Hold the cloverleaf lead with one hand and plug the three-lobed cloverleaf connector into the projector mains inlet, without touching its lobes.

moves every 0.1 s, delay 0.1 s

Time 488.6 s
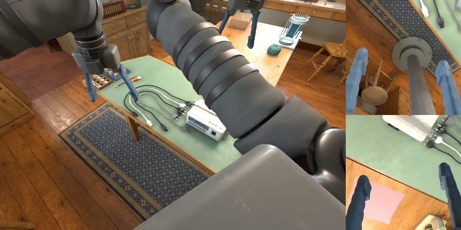C551 R557569390500600500400500498124e498527336 L452586337500600500600500502124e395533277

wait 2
R503500500500499499500
R506500499499498497500
R511500498499497495500
R516500498498496493500e501511504
R522499497497494490500e502516506
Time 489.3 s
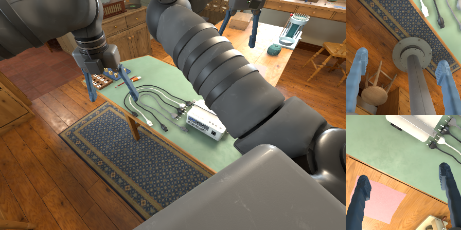C551 R559569390503600499400503497124e499528336 L452586337500600500600500502124e395533277

R526498496496492488500e503519507
R530496495495491485500e503521507
R533493494493490483500e504524508
R536490493491488481500e505528508
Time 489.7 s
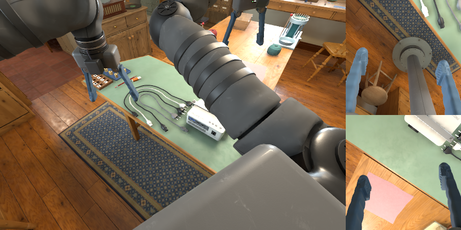C551 R567568389516599496402516488124e499534338 L452586336500600500600500502124e395533277

R538487492489487479500e506531509
R539482491487485477500e506535508
R538477491484484475500e507538508
R535472491481484473500e509542507
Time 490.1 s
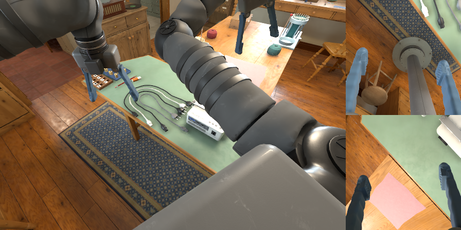C551 R580564386540591489411536470124e501543341 L452586337500600500600500502124e395533277

R531466491477484471500e510545505
R525461493473484470500e512548504
R517456495469484469500e514551502
R507451497465485467500e516554500
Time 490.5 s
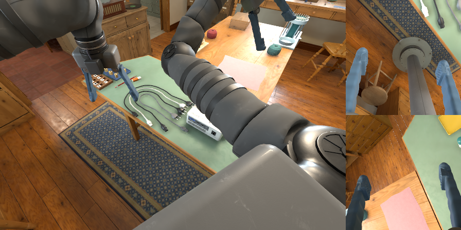C551 R592553383570569480434550444124e505558344 L452586337500600500600500502124e395533277

R495448501462486466500e518556497
R480448505458489465500e521558494
R465451510455492463500e523560491
R448456515452496461500e526561487
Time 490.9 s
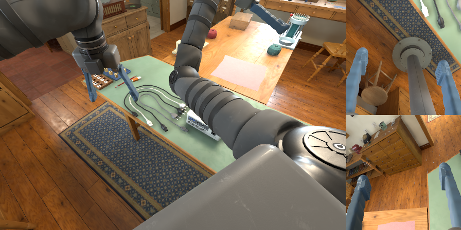C551 R591535383593526474465539415124e510576343 L452586337500600500600500502124e395533277

R430466519450499459500e529562483
R413478522450504457500e532561479
R401493522453508454500e538560476
R402505518462511450500e551556476
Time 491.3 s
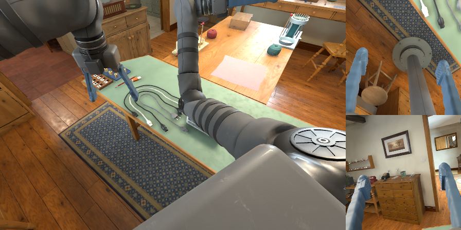C551 R570522389592466479477497403124e519596338 L452586336500600500600500502124e395533277

R424508509479508449500e568547481
R455501500496500452500e581531489
R481491493508491456500e587515495
R491486489512484458500e589502498
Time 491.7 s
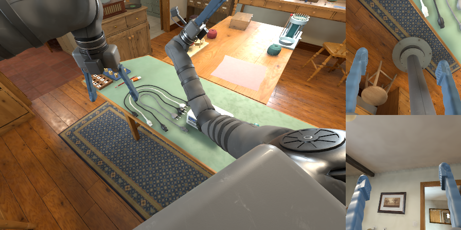C551 R543523393556418490462485409124e539613331 L452586337500600500600500502124e395533277

R491486488511481459500e588493496
R486490488507478459500e586486494
R479495488503477458500e584479491
R474501489499477458500e581472489
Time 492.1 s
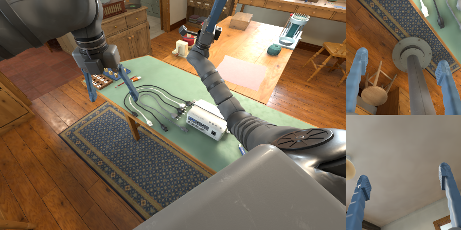C551 R539519389514402486481511402124e568612330 L452586336500600500600500502124e395533277

R470508490495477458500e577465488
R468516491491477458500e572458487
R466524491487477458500e567452486
R463532490485479457500e561446486
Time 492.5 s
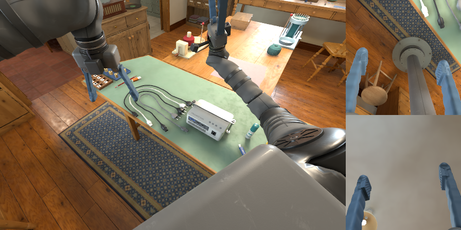C551 R529521385469406487515508401124e595602326 L452586337500600500600500502124e395533277

R454544485486483453500e553441487
R441562476495492446500e543440490
R437577471508501444500e531447493
R444584473522508448500e520458496
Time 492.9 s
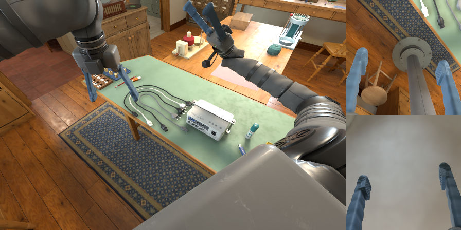C551 R514535380426434489532479407124e614583322 L452586337500600500600500502124e395533277

R459583482531510454500e513466498
R473577493535511459500e510471499
R486570502538511463500e509472498
R496561510538510466500e508473498
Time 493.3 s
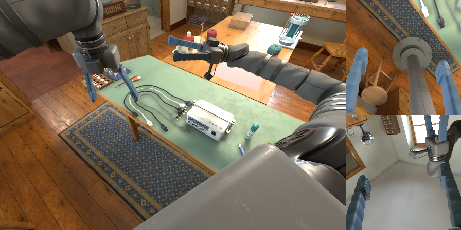C551 R497563373402488488513495401124e619571321 L452586337500600500600500502124e395533277

R503552515539509470500e508474497
R508542516539506473500
R511533512538503475500
R513527502536498475500
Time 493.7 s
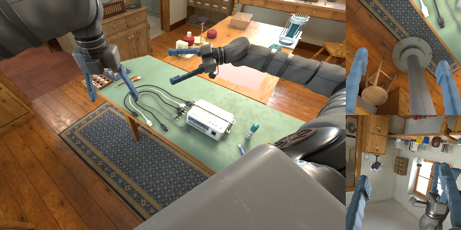C551 R497583377404527502508537407124e622563320 L452586337500600500600500502124e395533277

R515525489531493475500
R518524479525490477500
R521523473519488479500e509473489
R523522472514489480500
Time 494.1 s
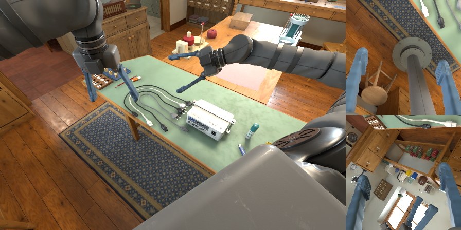C551 R501592375414550512527565429124e625554318 L452586337500600500600500502124e395533277

R525520474511490482500
R527520476510491483500e509485485
R526518479509492485500e508488486
R524515482508493486500e508491486
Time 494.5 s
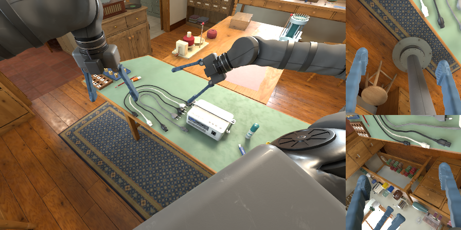C551 R510599366425565512549567444124e628546313 L452586337500600500600500502124e395533277

R523514484507494488500e507492487
R522512486506495489500e506494487
R520510487505495491500e506495488
R518509489504496492500e505496489
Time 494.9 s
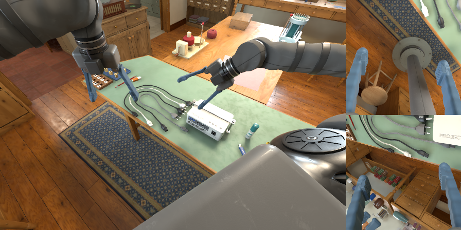C551 R518604361435574513563563455124e630542308 L452586337500600500600500502124e395533277

R515508491503497493500e504497491
R513506492503498494500e504498492
R510504494502498495500
R508504496502499496500
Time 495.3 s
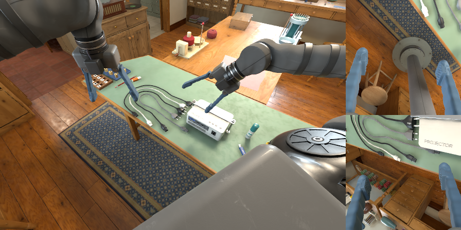C551 R523607357441579514570560460124e632541304 L452586337500600500600500502124e395533277

R506503497
hold
hold
hold
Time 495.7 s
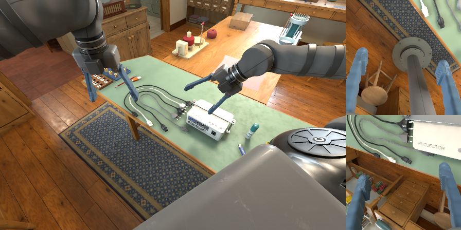C551 R526608356443581515572558462124e633540303 L452586336500600500600500502124e395533277

hold
L505508505500507500500
R500500500500499500460 L511516511501514500460
R500500500500499500460 L518528519501525500460
R500500500500500500460 L523536525501533500460
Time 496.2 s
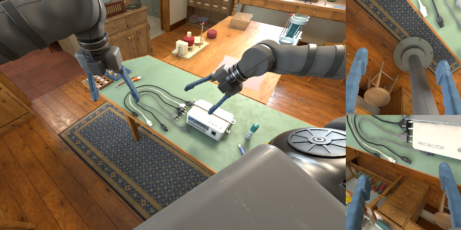C551 R526608356443581515572558462124e633540303 L454589338500600500600500495124e397535278

L526541527501538500500
R500500500500500500460 L526542527502539500460e532552518
R500500500500500500460 L524540526503540499460
R500500500500500500460 L523539524503540499460
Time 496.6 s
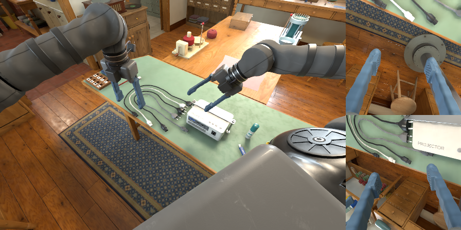C551 R526608356443581515572558462084e633540303 L462601347501600500589500455079e406550285

R500500500500500500460 L521538523503540500461
R500500500500500500460 L520537521503540500500
R500500500500500500477 L519536520503540500500
L517535518503540500500
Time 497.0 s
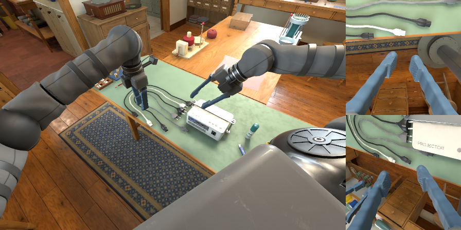C551 R526608356444581515572558462044e633540303 L469615355502600502558500419024e418565289

L515533517503540500500
L514531515503541500500
L512530514503541499500
L511529512503540500500
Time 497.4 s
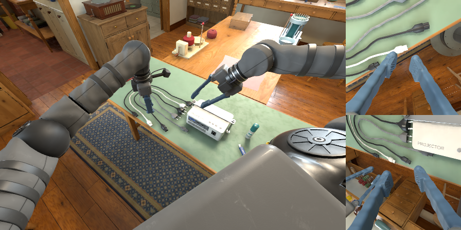C551 R526608356444581515573557462040e633540303 L475626361504600502514501401024e428575290

L509528510503540500500
L508526509503540500500
L506524508502540500500
L506523506502540499500
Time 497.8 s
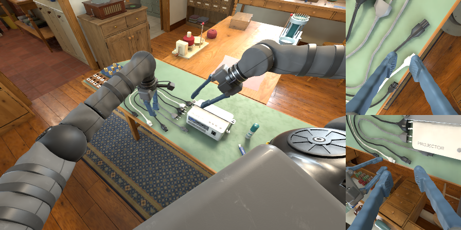C551 R526608356444581515572557462040e633540303 L478636364505600502467504406024e436579289

L504520504502536500500
L502517503502530500500
L501512502502523500500
L500509501502517500500
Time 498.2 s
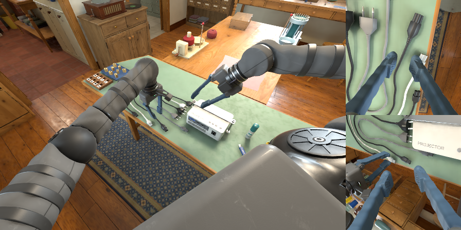C551 R526608356444581515572558462040e633540303 L480643366506600501430505429024e441581289

hold
hold
L500500500500501500500
hold
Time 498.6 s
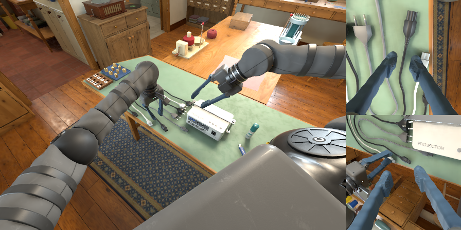C551 R526608356443581515572558462040e633540303 L480645366507600501420506440024e441582289

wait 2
L500508500
L500516500
L500521500
L501519500
